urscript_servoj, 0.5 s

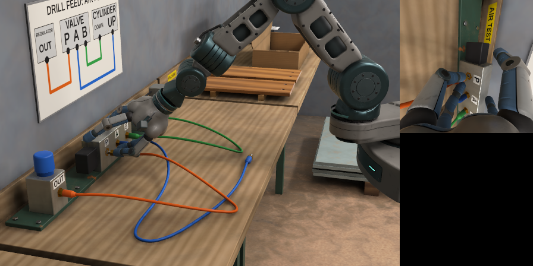R joints -19 17 31 109 12 -4 57, 776 3 929, 70 -18 -69, 30 -81 51, 79, tips 0 -15 157, 87 0 158, 0 83 160, -16 0 157. Torso joints 585. Base. Camera 626 1302 1445, -4 -94 -35, -100 4 -1
servoj([-0.3261, 0.2967, 0.5361, 1.8991, 0.2011, -0.0760, 0.9964])
rq_move(130)
set_thumb([0.000, -0.015, 0.157])
set_index([0.087, 0.000, 0.158])
set_middle([0.000, 0.083, 0.160])
set_ring([-0.016, 0.000, 0.157])
set_torso([0.585])
set_base([0.000, 0.000, 0.0000])

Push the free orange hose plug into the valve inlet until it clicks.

servoj([-0.3018, 0.2896, 0.5703, 1.8379, 0.1855, -0.0581, 0.9795])
rq_move(154)
set_thumb([0.000, 0.010, 0.142])
set_index([0.088, 0.000, 0.158])
set_ring([0.023, 0.000, 0.128])
set_base([0.000, 0.000, 0.0009])
